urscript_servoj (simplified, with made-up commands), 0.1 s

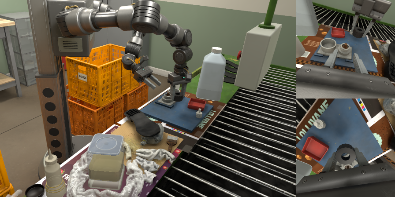R joints 106 34 -130 87 -60 15 -153, 575 -346 903, -1 1 -100, -91 -42 0, 53. L joints 84 -14 -124 98 -12 -67 128, 485 -210 898, 71 -56 -42, -62 -78 0, 48. Torso joints 734. Base. Camera 292 -1412 1438, 11 88 -46, 99 -10 5
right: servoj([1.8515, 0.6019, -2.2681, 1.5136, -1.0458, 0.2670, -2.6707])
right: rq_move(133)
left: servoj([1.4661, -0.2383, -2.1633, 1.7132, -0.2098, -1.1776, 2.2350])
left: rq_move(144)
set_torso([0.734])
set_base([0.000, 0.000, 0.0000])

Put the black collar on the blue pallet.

right: servoj([1.7803, 0.6076, -2.2654, 1.4624, -1.0173, 0.2264, -2.5980])
right: rq_move(155)
left: servoj([1.4662, -0.2378, -2.1639, 1.7136, -0.2079, -1.1769, 2.2357])
set_base([0.000, 0.000, 0.0006])
